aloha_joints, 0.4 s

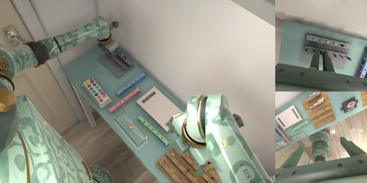R joints 113 31 -103 111 -105 98 -133, 397 -107 368, 0 0 -100, 0 -100 0, 110. L joints 21 42 -9 67 67 -87 31, 460 515 53, 20 4 -98, 24 -97 1, 11. Torso joints 440. Base. Camera 211 -182 932, 25 43 -87, 88 -48 1
[0.364, 0.727, -0.161, 1.175, 1.174, -1.512, 0.535, 0.10, 1.976, 0.545, -1.804, 1.944, -1.825, 1.708, -2.319, 1.00, 0.440, 0.000, 0.000, 0.000]

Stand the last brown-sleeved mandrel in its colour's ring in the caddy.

[0.366, 0.726, -0.161, 1.171, 1.172, -1.509, 0.532, 0.10, 1.976, 0.545, -1.805, 1.944, -1.825, 1.708, -2.319, 1.00, 0.440, 0.000, 0.000, 0.000]
